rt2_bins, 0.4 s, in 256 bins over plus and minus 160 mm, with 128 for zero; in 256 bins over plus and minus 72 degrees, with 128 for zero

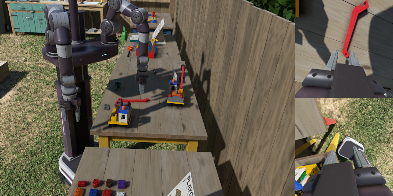R 344 -290 922, 0 0 -100, -75 -67 0, 56. L 289 270 890, 0 -1 -100, -80 59 -1, 37. Base. Camera 1461 -848 1677, -63 63 -46, 69 72 4

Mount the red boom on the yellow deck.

0 128 128 128 128 128 128 104 126 131 112 129 128 125 155 128 128 128
